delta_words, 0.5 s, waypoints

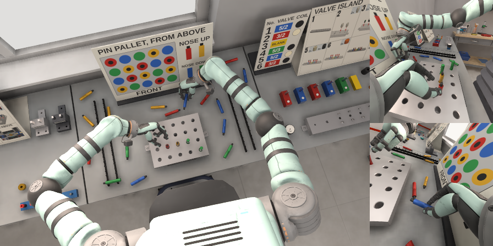R 7 1049 387, -5 92 -40, -98 4 20, 1, tips 12 29 105, 13 50 106, 5 37 56. L -84 1003 196, 54 66 -52, -70 0 -72, 14, tips 12 -20 105, 12 -58 106, 6 -36 59. Base. Camera 1088, 0 97 26, 100 0 0

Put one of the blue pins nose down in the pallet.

R left 57 up 52 near 35 tipaway 29 ccw 11 tipright 8 close 1t501508498i501492498m500501501 L left 96 up 5 away 60 tipaway 7 ccw 24 tipleft 12 close 1t500500500i500501500m500500503 B500500500
